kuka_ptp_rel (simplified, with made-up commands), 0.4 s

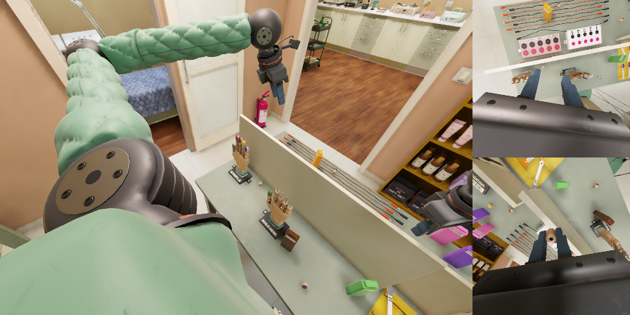R joints 90 39 -97 123 -94 84 23, 612 -62 1196, 0 0 -100, -88 48 -1, 18. L joints 104 89 -92 132 91 -79 20, 576 450 1358, 32 -14 -94, -40 -92 0, 40. Torso joints 917. Base. Head 53 46. Camera 111 69 1676, 41 55 -72, 80 -60 0

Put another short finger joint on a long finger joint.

R: PTP_REL {A1 0.48, A2 -10.15, A3 0.21, A4 -0.59, A5 0.79, A6 0.07, A7 2.58}
R: GRIP(0.4)
L: PTP_REL {A1 -7.45, A2 0.79, A3 -5.33, A4 2.26, A5 -13.51, A6 9.00, A7 11.94}
SET_torso({t1 -4.7})
